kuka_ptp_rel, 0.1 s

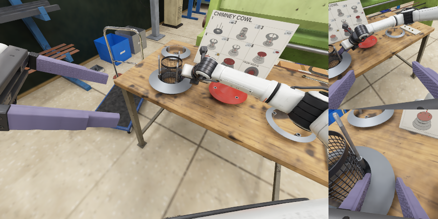R joints 66 34 -74 79 -147 58 75, 718 -218 40, 72 -3 -69, -26 -94 -23, 56. L joints 44 39 -5 135 -80 90 4, 348 79 298, 21 -83 -52, -95 -29 8, 128. Torso joints 371. Base. Camera 147 -10 476, 64 -8 -76, -13 -99 0

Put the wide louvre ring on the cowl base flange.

R: PTP_REL {A1 -0.22, A2 -0.18, A3 -0.07, A4 -0.20, A5 -0.29, A6 -0.19, A7 0.19}
R: GRIP(49.5)
